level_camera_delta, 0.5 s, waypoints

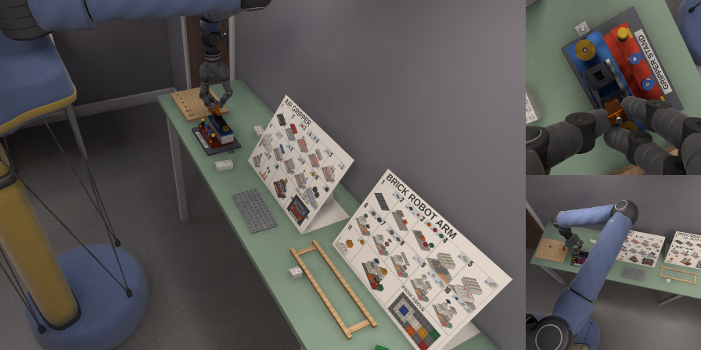R -154 850 1437, 6 99 -10, -99 6 9, 0, tips 0 -14 175, 15 16 178, -15 2 174. Base. Camera 1004, 2 65 76, 100 -4 0

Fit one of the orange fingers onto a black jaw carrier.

R499504501500500500499t500508496i500487495m500499499
